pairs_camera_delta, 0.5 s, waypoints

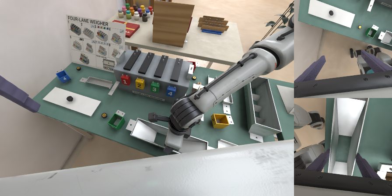R 100 183 501, 0 56 83, 35 -78 52, 88. L -363 29 288, 0 56 83, 99 -10 7, 128. Base. Head -7 56. Camera 1345, 0 -56 -83

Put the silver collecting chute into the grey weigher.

R: position x=-13 y=-60 z=-55 rotation rx=+0.5 ry=-0.3 rz=-0.4 grip=-6 | L: position x=+0 y=+0 z=+0 | base forward=+0 left=+0 turn_left=+0.0 | head pan=+0.1 tilt=-0.1
